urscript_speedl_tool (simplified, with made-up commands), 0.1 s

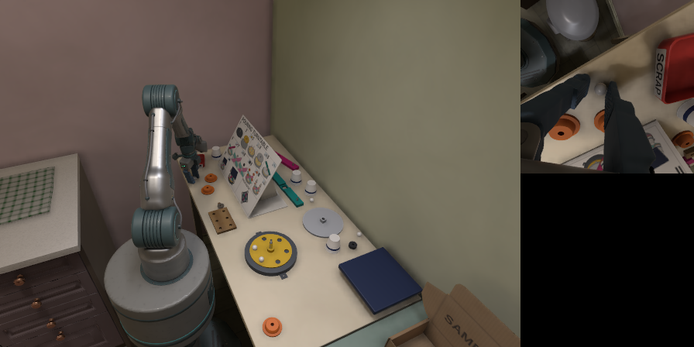R -318 1006 1291, 5 99 13, 36 -14 92, 29. Base. Camera 1022, 0 61 79, 100 0 0

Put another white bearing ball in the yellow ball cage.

speedl(in_tool([0.000, 0.000, 0.000, 0.00, 0.00, 0.00]), a=5)
rq_move(255)
set_base([0.000, 0.000, 0.00])
